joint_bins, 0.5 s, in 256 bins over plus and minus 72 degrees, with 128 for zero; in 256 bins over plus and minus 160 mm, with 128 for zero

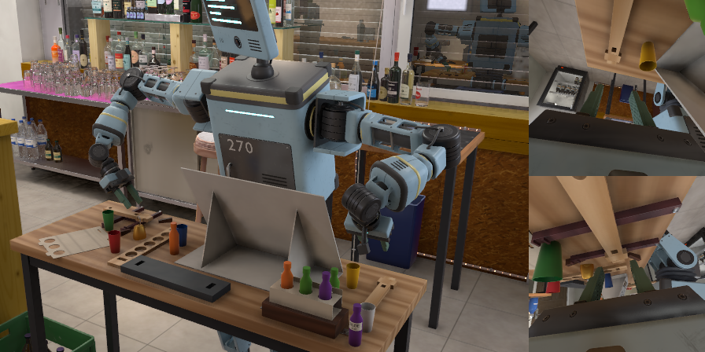R joints 68 105 -99 111 140 -55 57, 193 -432 68, -1 71 -71, -100 -2 -1, 46. L joints 107 81 -109 107 -76 109 -152, 254 465 152, -65 -2 -76, 2 -100 1, 47. Torso joints 485. Base. Camera 1634 921 791, -83 -47 -31, -50 86 1

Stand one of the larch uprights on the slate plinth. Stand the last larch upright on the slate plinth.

128 128 128 128 128 128 128 107 112 113 117 106 126 110 115 108 128 128 128 128
